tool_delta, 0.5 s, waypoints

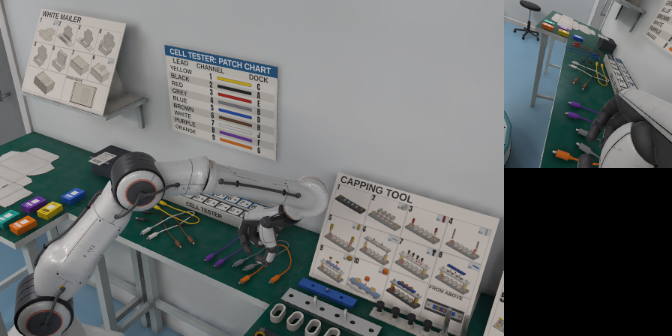R -3 916 1123, -16 98 -10, -58 -1 82, 11, tips 24 44 155, 25 90 157, 9 62 105, -14 57 94, -30 55 84. Base. Camera 983, 0 49 87, 100 1 0

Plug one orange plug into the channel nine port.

R494501503501506499501t500500500i500500500m500500500r500500500l500500500
